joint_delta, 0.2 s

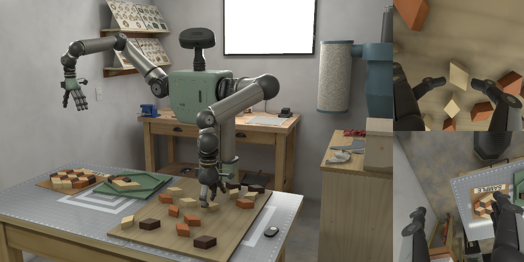R joints -10 137 2 93 -74 45 15, 445 -533 1273, 0 0 -100, 0 100 0, 126, tips 0 -75 145, 23 74 147, 0 74 147, -23 74 147. L joints 108 51 -126 89 -68 11 -40, 556 387 1001, 0 1 -100, 97 22 0, 43, tips 0 31 129, 23 -103 129, 0 -29 131, -23 -102 129. Torso joints 835. Base. Camera 1565 1071 1570, -79 -57 -23, -58 81 -2

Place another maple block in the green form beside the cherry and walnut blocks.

R501500500500500500500500 L492500500499507495501490t500494500i500500500m500506500r500500500 B500500500
